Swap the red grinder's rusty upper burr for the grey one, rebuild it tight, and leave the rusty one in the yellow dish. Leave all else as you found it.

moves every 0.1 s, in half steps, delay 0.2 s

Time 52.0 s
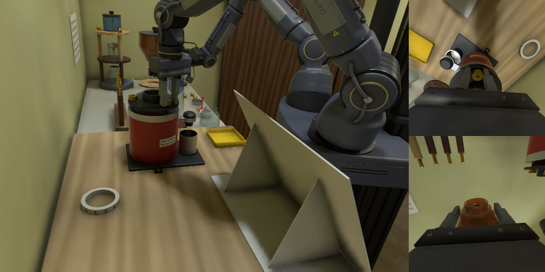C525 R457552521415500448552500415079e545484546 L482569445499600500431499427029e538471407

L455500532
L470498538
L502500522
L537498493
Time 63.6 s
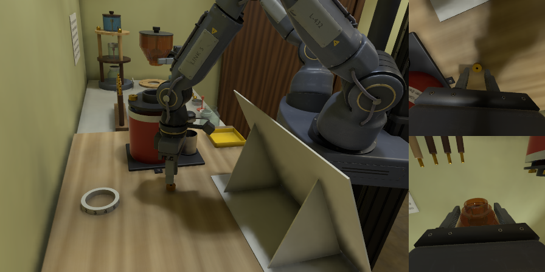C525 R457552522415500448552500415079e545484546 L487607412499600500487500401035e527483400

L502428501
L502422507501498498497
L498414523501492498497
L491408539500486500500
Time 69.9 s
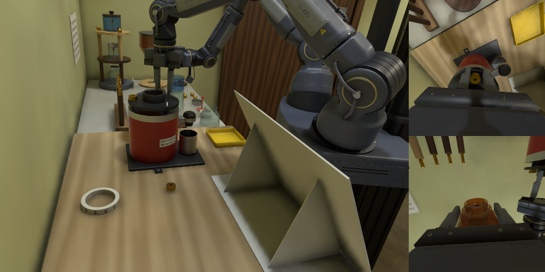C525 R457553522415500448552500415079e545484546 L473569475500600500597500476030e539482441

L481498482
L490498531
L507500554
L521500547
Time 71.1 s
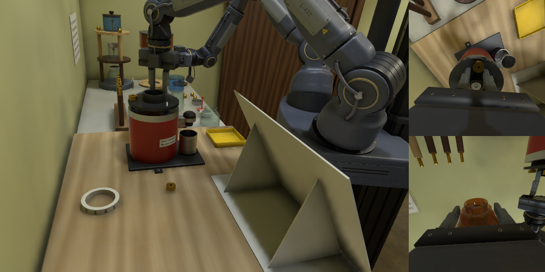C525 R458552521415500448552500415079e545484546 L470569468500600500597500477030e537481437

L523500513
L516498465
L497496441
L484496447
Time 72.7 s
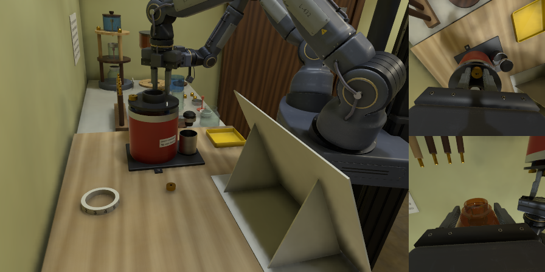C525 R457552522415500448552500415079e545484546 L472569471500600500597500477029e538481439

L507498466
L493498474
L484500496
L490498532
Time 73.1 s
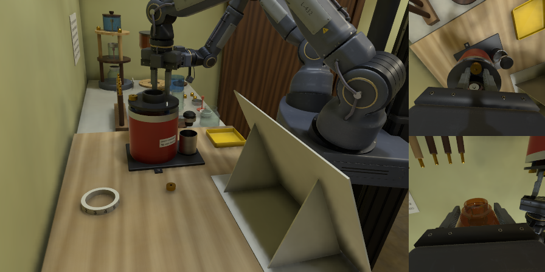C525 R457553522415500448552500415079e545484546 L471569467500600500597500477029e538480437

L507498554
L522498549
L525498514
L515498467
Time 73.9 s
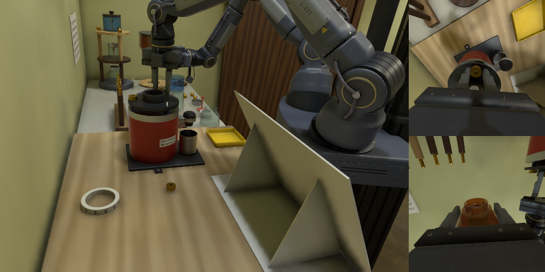C525 R457552522415500448552500415079e545484546 L471569468500600500597500477029e538480437

L507500554
L522500547
L525500514
L513498466
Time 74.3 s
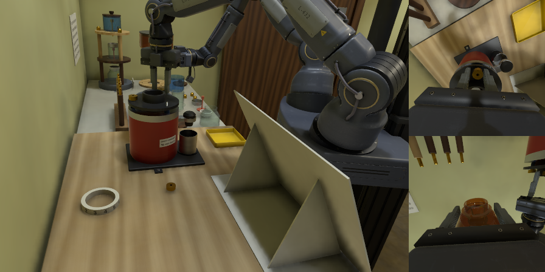C525 R457553522415500448552500415079e545484546 L472569475501600499597499476029e538483441

L496496443
L483498449
L480498484
L491498529
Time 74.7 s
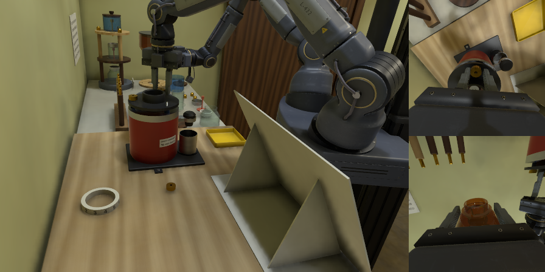C525 R457553522415500448552500415079e545484546 L472569469499600500597501476030e539480438

L508500552
L521498547
L523496513
L515498467
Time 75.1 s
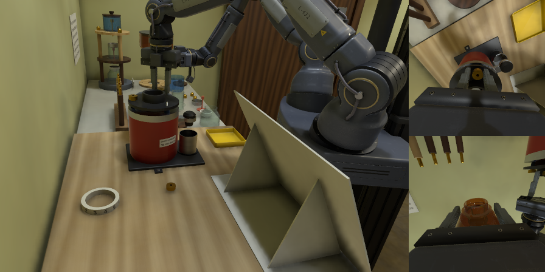C525 R458552522415500448552500415079e545484546 L472569474501600499597499477029e537483440

L497498441
L484498447
L480498484
L490498531
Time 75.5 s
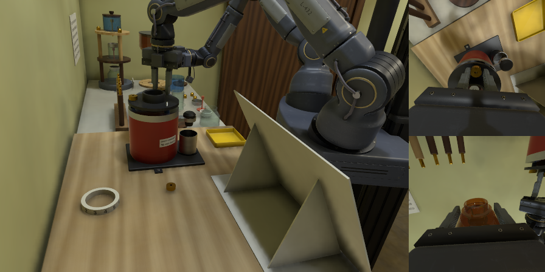C525 R457553522415500448552500415079e545484546 L472569469500600500597500477029e539480438

L509500555
L522498547
L523498513
L513498466
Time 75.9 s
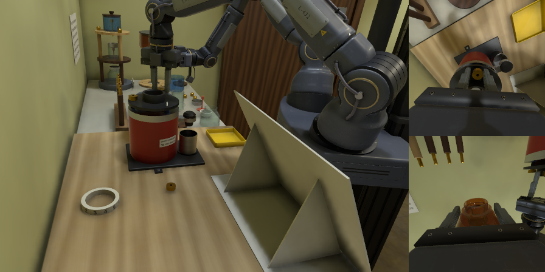C525 R457553522415500448552500415079e545484546 L472568475500600499597499476029e538483441

L497498441
L485498449
L479500481
L488498530
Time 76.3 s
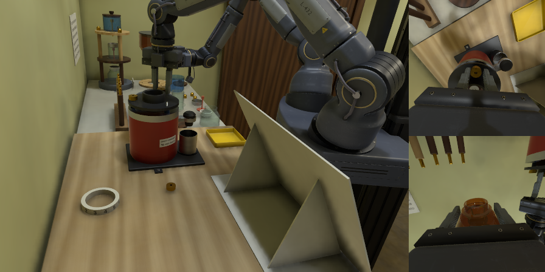C525 R457553522415500448552500415079e545484546 L472568469499600500597501476029e539480438

L508500552
L522498547
L525500514
L511498483
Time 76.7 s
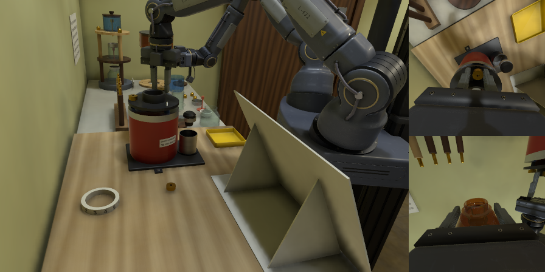C525 R458552522415500448552500415079e545484546 L472568474501600499597499476029e537483440

L493496469
L489498472
hold
hold
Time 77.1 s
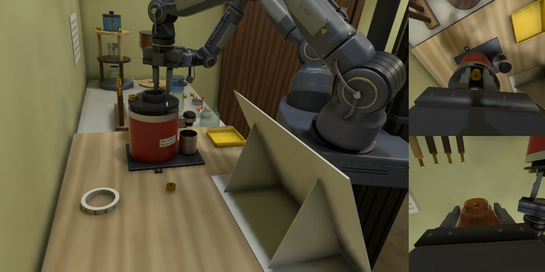C525 R457553522415500448552500415079e545484546 L472568472500600500597500477029e538481440

L503498499500500500491
hold
hold
hold
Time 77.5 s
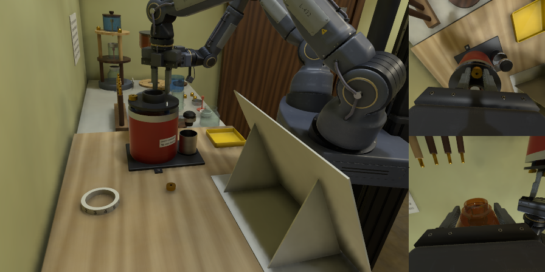C525 R457552522415500448552500415079e545484546 L472568471500600500597500477029e538481439

L503498499502498501500
L503496499502484501500
L503494499500472500496
L503494499500478500500
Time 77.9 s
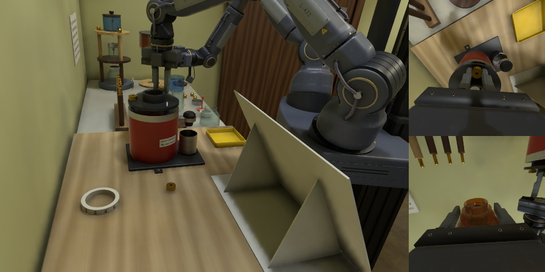C525 R457553522415500448552500415079e545484546 L472568471500600500598500478023e538481439

L501496498500490500500
hold
hold
hold
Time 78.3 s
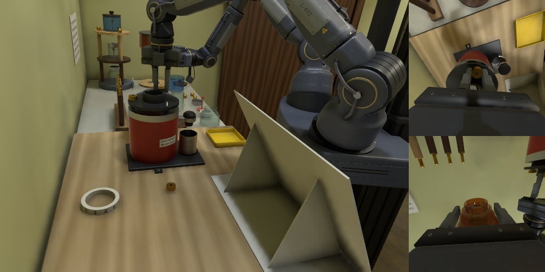C525 R457553522415500448552500415079e545484546 L472568471500600500600500491023e539481440

hold
hold
L501498496
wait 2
L503480497
L504462491500502500500
L504456467500510500500
L505464438500522500500
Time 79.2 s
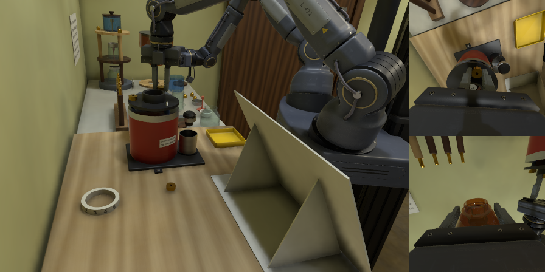C525 R457553522415500448552500415079e545484546 L472565471500600500600500491023e539481439

L509476405500532500500
L510488386500540500500
L509498377500542500500
L508502379500542500500
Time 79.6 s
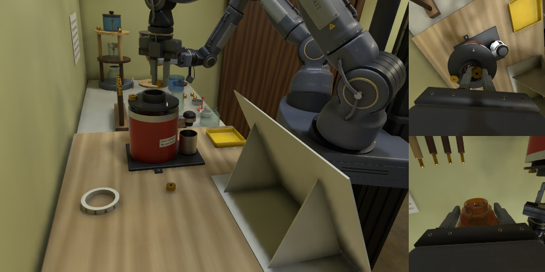C525 R457553522415500448552500415079e545484546 L473559457500600500597500474023e541474432

L509508383500542500500
L510522386500540500500
L509552400500534500500
L507580417498528499500
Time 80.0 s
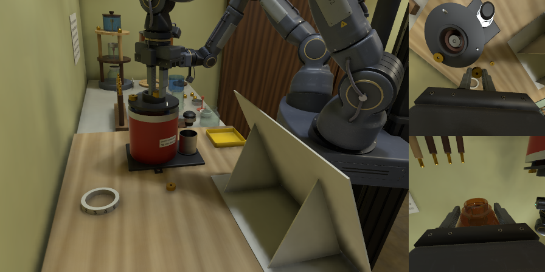C525 R457552522415500448552500415079e545484546 L474561433500600500584500446023e543468416

L507596428498526499500
L505598431500524500500
L505596442501520503500
L504590457499516502500
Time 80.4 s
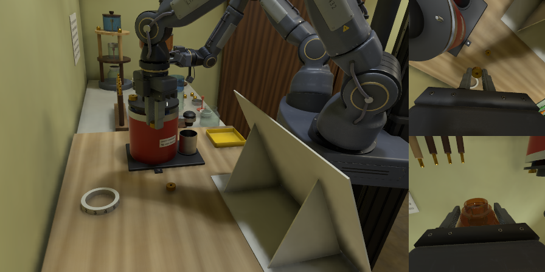C525 R457553522415500448552500415079e545484546 L475580414501600500570499429023e536473405

L503578475
L504570491
L503564499
L502562501502500501500
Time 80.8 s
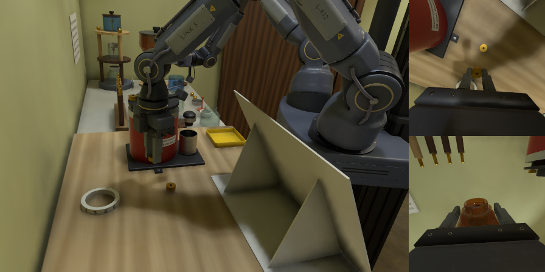C525 R457552522415500448552500415079e545484546 L475595408500600500565500424023e530479403

L500562500
L503562499
L503558499
L503552499500500500512
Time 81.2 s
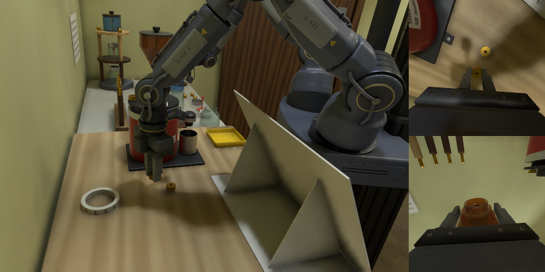C525 R457552522415500448552500415079e545484546 L475608409500600500565500424023e524487403

L502532501
hold
L501500498
hold
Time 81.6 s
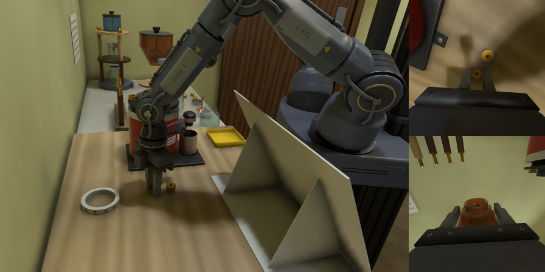C525 R457552522415500448552500415079e545484546 L475617409500600500565500424023e520494404

hold
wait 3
L502474501
L502450501
L500432500
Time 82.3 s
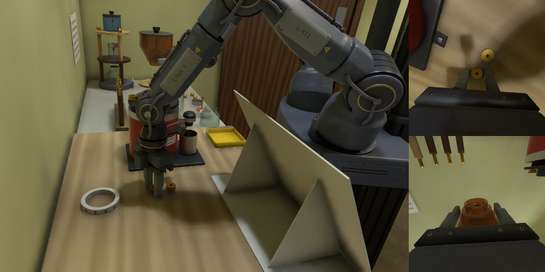C525 R457552522415500448552500415079e545484546 L475617408500600500565500424035e520494404

L503432499
L499428502500502500500
L498426506500506500500
L496422511500510500500
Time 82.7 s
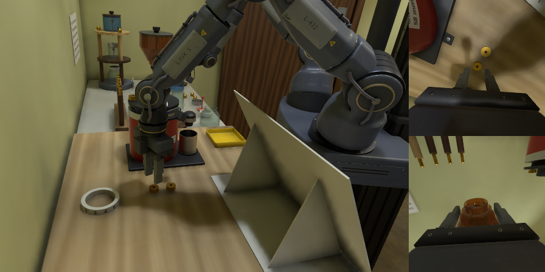C525 R457552522415500448552500415079e545484546 L475606409500600500565500424035e525486404

L494418517500514500500
L488412525500520500500
L486410531500526500497
L482408542500534500500
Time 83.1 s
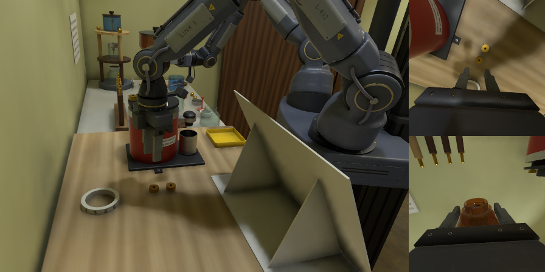C525 R457552522415500448552500415079e545484546 L474590411500600500560500420035e531478403

L479410550500540500500
L472416562500548500500
L467428569500556500500
L460448581500566500500
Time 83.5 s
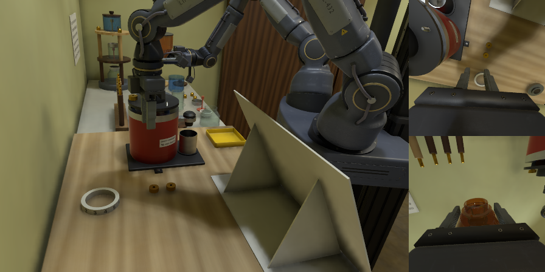C525 R457552522415500448552500415079e545484546 L470572419500600500541500409032e536472404

L456470590500572500500
L454488598500578500500
L456498592500574500500
L466510572500560500500
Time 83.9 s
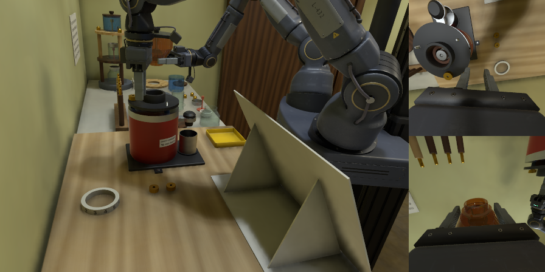C525 R457552522415500448552500415079e545484546 L462561435500600500497500400032e532477410

L478518551501542503500
L489514524501522503500
L497504507
hold
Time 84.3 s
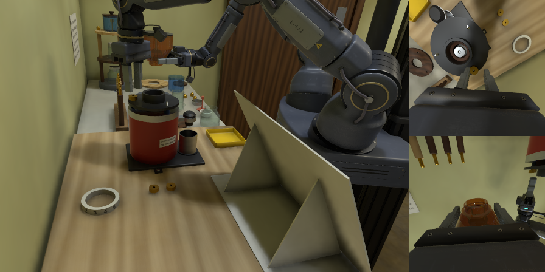C525 R457553522415500448552500415079e545484546 L454563452500600500453500412032e524489419

hold
L503510499
L502524501
L503532499
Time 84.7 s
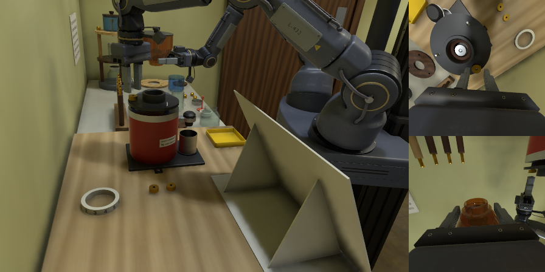C525 R457552522415500448552500415079e545484546 L454563452500600500452500412032e524489420

L503528499
L503516497
hold
hold
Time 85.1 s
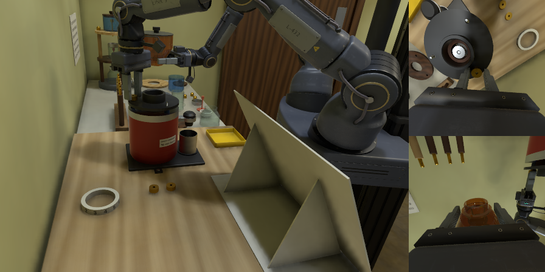C525 R457553522415500448552500415079e545484546 L454569453500600500452500412032e523491420

L503498499500500500483
hold
hold
hold
hold
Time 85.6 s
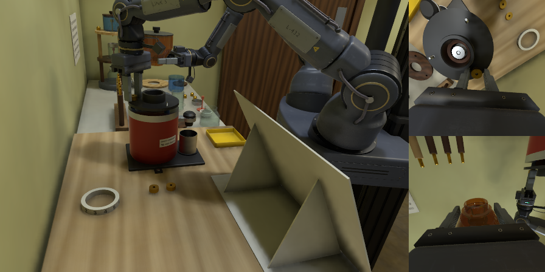C525 R457553522415500448552500415079e545484546 L454569453500600500453500412029e523491420

hold
L503498499500492500500
L501498498500456500500
L501498498500416500500
L501498498500394500500
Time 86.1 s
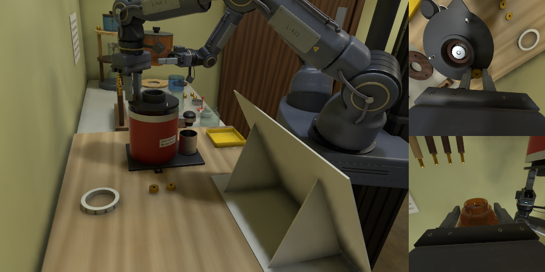C525 R457552522415500448552500415079e545484546 L454569453500600500454500411024e523491420

L501498498500396500510
L501498498500432500504
L501498498500472500500
hold
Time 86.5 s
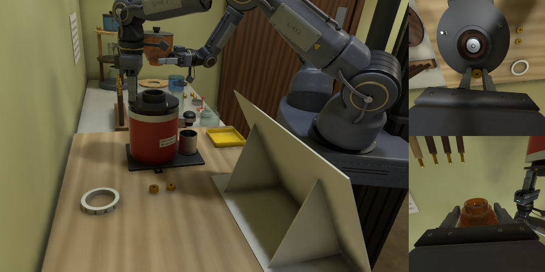C525 R457552522415500448552500415079e545484546 L454569453500600500523500403024e524491423

hold
hold
L501498496
L492498486
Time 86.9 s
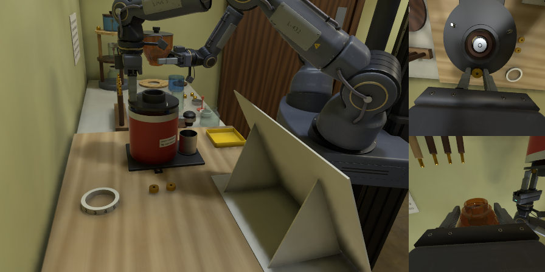C525 R457553522415500448552500415079e545484546 L454569453500600500529500404028e524491424

L480500479
L479500494
L491500512
L524498526
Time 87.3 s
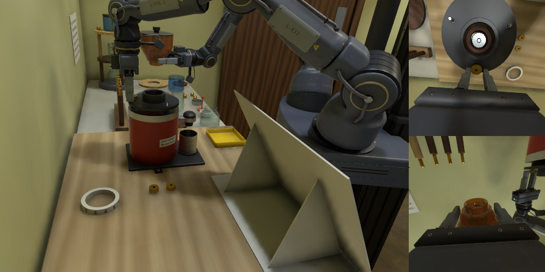C525 R457552522415500448552500415079e545484546 L451569451500600500528500404028e523492423

L553496523
L555496508502500501500
L528496487
L483498472
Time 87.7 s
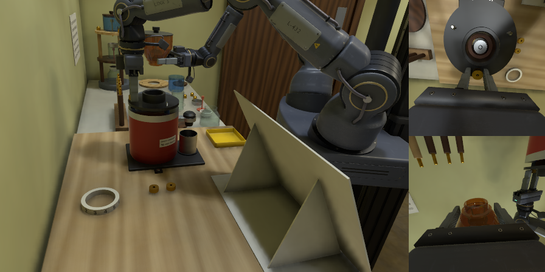C525 R457552521415500447553500415079e545484546 L456569454500600499529499404029e525490424

L451500472
L449500487
L479500509
L524498526
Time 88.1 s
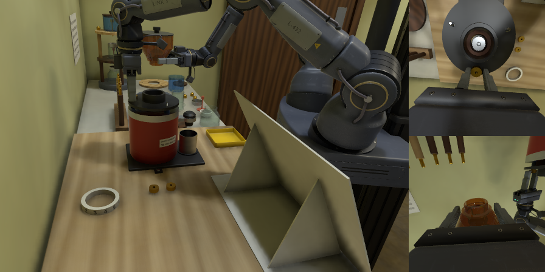C525 R457553522415500448552500415079e545484546 L451569451500600500529500404028e522493423

L553496523
L553496508
L527496487
L481498471
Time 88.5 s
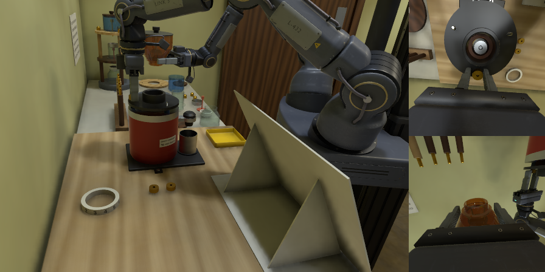C525 R457552521415500447553500415079e545484546 L456569454500600500529500404028e525490424

L451500472
L450500489
L479500509
L522498526
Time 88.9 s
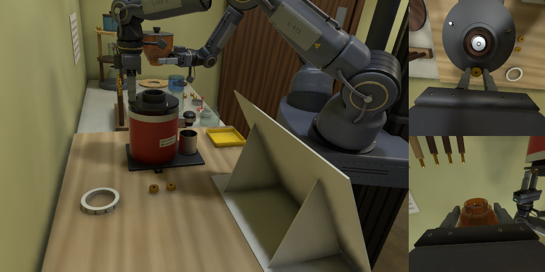C525 R457553522415500448552500415079e545484546 L452569451500600500528500404029e524491423

L553496523
L555496508
L528496487
L481498471
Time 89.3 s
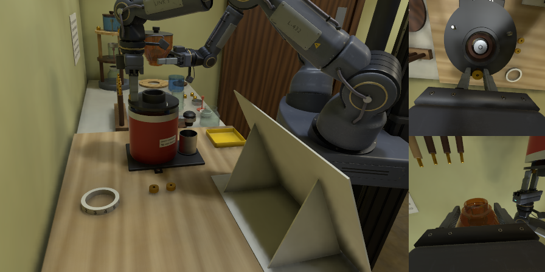C525 R457552521415500448552500415079e545484546 L457569454500600500529500404028e526488424

L450500474
L450500489
L479500509
L524498526
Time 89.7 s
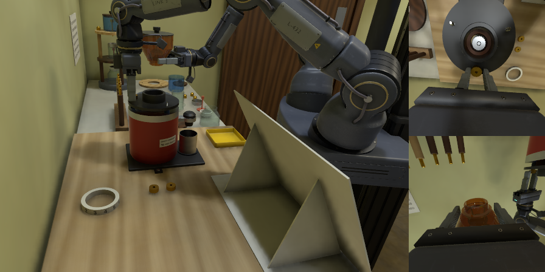C525 R457553522415500448552500415079e545484546 L451569451500600500528500404028e524491423

L554498521
L557496509
L528496487
L481498471
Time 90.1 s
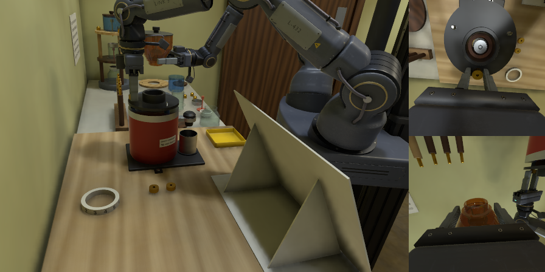C525 R457552521415500447553500415079e545484546 L456569454500600500529500404028e525490424

L451500472
L449500489
L477500508
L522498526
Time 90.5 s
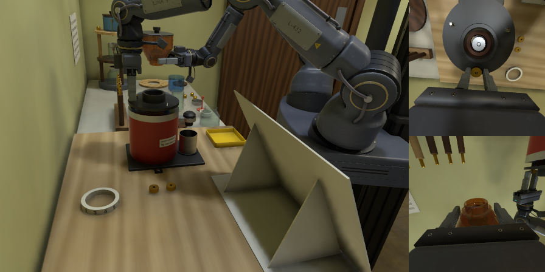C525 R457553522415500448552500415079e545484546 L452569451500600500528500404029e524491423

L553496523
L557496509
L531496491
L494500483
